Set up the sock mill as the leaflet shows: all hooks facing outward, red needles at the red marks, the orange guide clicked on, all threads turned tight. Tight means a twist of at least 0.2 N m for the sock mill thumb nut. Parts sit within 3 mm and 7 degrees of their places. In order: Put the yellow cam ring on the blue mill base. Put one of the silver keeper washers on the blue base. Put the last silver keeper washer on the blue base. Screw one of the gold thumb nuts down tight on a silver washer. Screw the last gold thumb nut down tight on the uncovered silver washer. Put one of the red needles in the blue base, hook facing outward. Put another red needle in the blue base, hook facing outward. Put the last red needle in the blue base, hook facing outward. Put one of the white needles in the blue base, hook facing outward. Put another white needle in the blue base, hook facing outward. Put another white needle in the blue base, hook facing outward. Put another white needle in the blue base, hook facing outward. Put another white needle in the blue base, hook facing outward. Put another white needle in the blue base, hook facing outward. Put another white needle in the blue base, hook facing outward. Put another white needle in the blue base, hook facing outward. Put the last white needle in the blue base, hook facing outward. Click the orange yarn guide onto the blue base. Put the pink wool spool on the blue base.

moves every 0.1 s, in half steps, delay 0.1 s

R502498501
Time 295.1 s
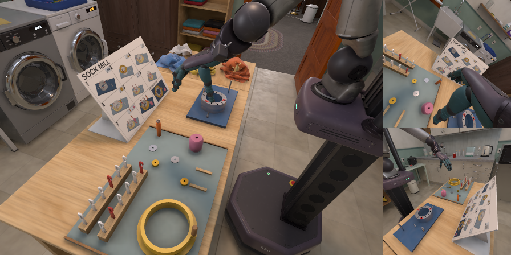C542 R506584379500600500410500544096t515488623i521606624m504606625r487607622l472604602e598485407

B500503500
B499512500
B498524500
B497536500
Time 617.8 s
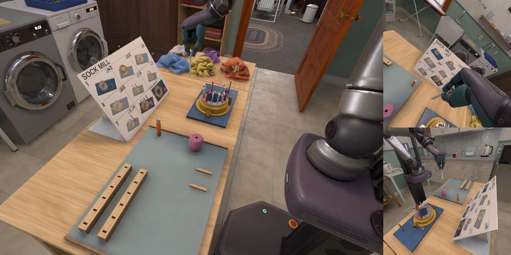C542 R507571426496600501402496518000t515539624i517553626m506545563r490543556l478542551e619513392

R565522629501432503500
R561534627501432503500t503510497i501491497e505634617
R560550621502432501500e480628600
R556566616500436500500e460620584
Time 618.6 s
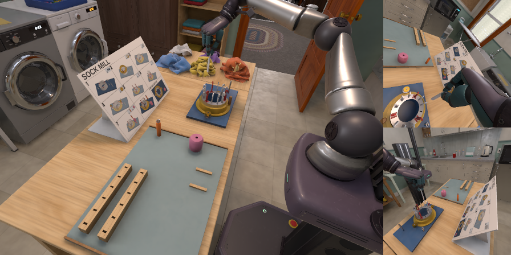C542 R526592465494600496414493449000t516539624i516553626m506545563r490543556l478542551e614554424

R517618528501484498500
R508600513
R502578501
R501556498e507534507
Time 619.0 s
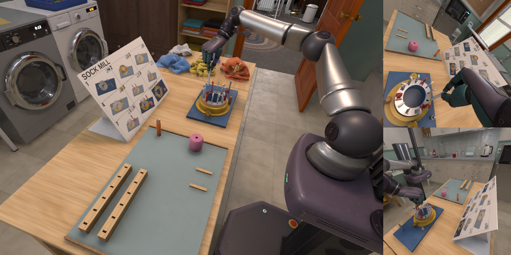C542 R528611469495600496418494443000t516539624i516553626m506545563r490543556l478542551e613563427

R499532497502500501500e507522505
hold
hold
R502498497
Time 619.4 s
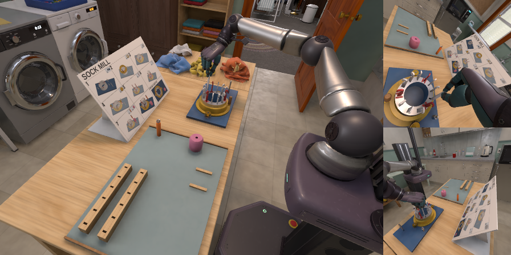C542 R528616469495600497418494443000t516539624i516553626m506545563r490543556l478542551e614566427

Rt501509497
hold
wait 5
R501498496
hold
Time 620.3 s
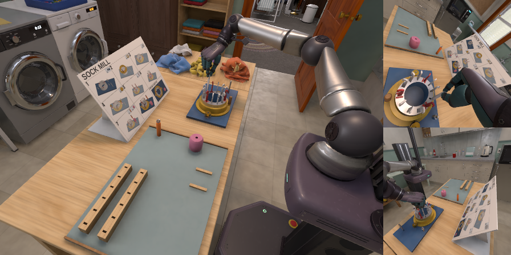C542 R528615469495600497418494443000t516539624i516553626m506545563r490543556l478542551e614566427

R501498496
hold
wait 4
R499504497497496501500
R499510497494492501500
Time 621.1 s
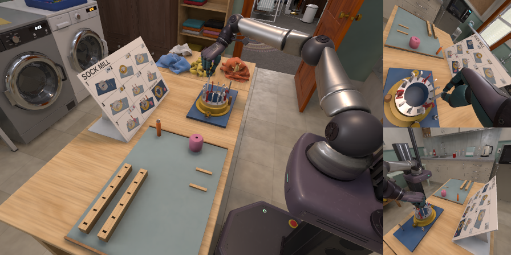C542 R528616469495600496418494443000t516539624i516553626m506545563r490543556l478542551e614566427

R499512497493492500500
hold
hold
hold
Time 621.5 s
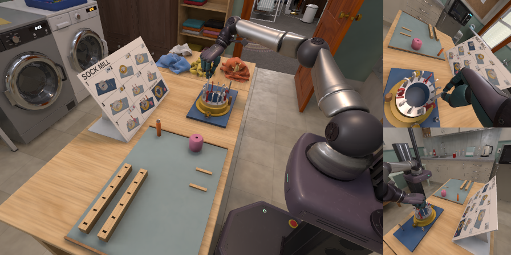C542 R528617468495600493420492440000t516539624i516553626m506545563r490543556l478542551e611568428

hold
R501500498
R501502498502502501500
R499504497
R501506498
R501508498
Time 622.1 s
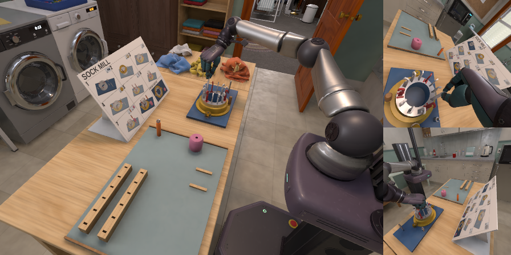C542 R528618469495600493420492441000t516539624i516553626m506545563r490543556l478542551e612568428

R501510498
R501512496
R501512496
R499512497
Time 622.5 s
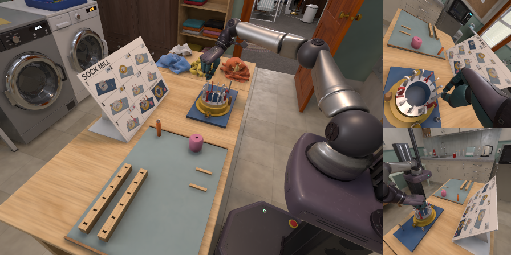C542 R528620469495600493420492441000t516539624i516553626m506545563r490543556l478542551e612569428

R501512498
R501512498t500509497i502490496
R502512497
R502512497
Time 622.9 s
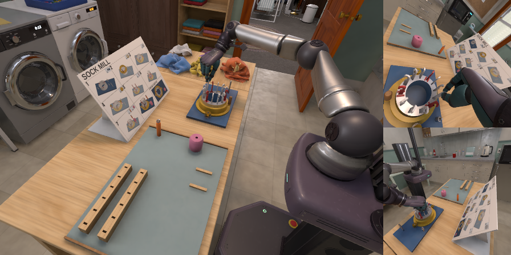C542 R528623469495600494420492441000t515539624i517553626m506545563r490543556l478542551e612570428

R499512497
R499512497
R499510497
hold
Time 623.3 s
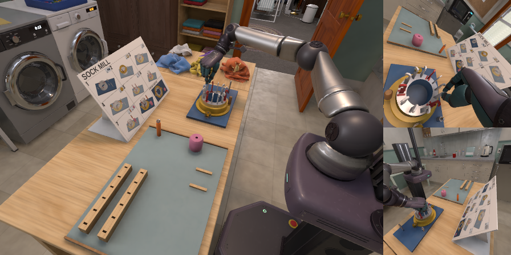C542 R528625469495600493420492441000t515539624i517553626m506545563r490543556l478542551e612571429

R501502498
hold
hold
hold
Rt501506498i501494498
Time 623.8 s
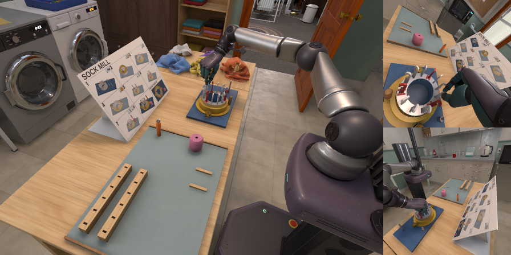C542 R528626469495600494420492441000t515539624i517553626m506545563r490543556l478542551e612572429

R501496498t500501500i500499500
R501494498t500498500i500502500
R501490498t500496500i500503500
R501474496t500492500i499508500m500500502r500499501l500499501
R499452494t500480499i498521499r500497503
R493432485500502500500t500484500i498518500m500499507r500498506l501498505
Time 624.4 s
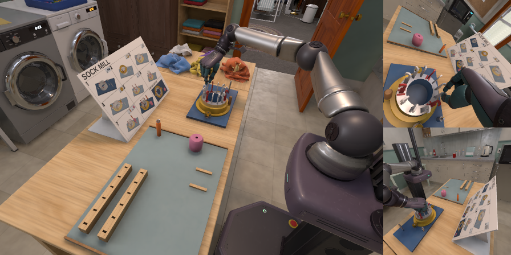C542 R528623469495600494420492441004t515533624i516559626m506545563r490542556l478541551e612570428

R482424473500508500500m500497506r500499504l500499504e505460493
R460432446501522498500i500503500m500499508r500500503l501498504e525454488
R439446419501538498500m500500505r500500502l500499505
R423464399502556497500m500501504
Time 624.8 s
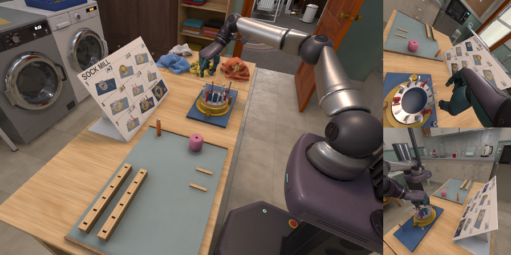C542 R523612463495600494415493447025t515519624i515574626m506543571r490540561l478539556e615562426

R417478390504568498500r500500502
R417492388503574499500r500500502
R415502386501576498500
R415510386501576498500r500500502e433358420
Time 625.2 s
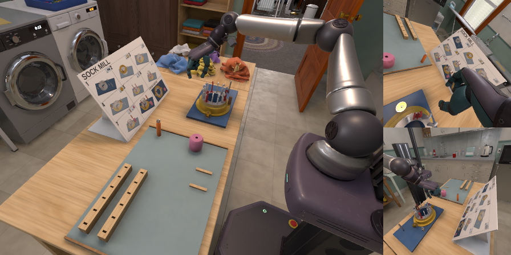C542 R510608448496600498403495478025t515519624i515574626m506544574r490540564l478539559e618548421

R416516389502576497500e391348394
R423520396501572498500
R429518405501568498500e356380360
R433520413501564498500e357414361
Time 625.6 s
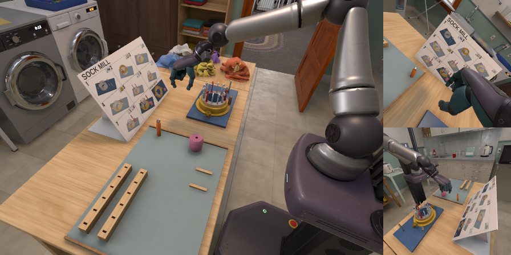C542 R496611429498600499403499522025t515519624i515574626m506544574r490540565l478539560e602524406

R435524417501562498500e366446374
R434530419501558498500e375474393
R438544424503550499500e382498410
R444558430503538499500e392516428
